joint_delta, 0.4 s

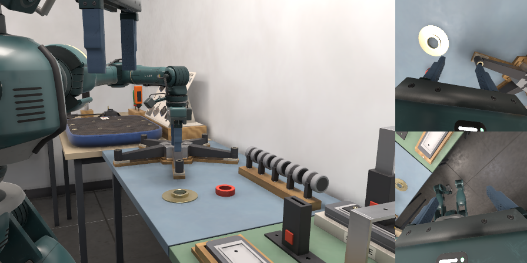R joints 151 46 -117 105 -47 99 -127, 358 -213 385, 0 0 -100, 0 -100 0, 110. L joints 82 88 -82 127 -90 92 57, 326 366 131, -1 1 -100, -31 95 1, 70. Torso joints 321. Base. Camera 539 -689 391, -13 97 -20, 99 14 1

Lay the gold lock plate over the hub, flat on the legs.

R501499501499501501500500 L505340440498453467801500 T499 B500500500
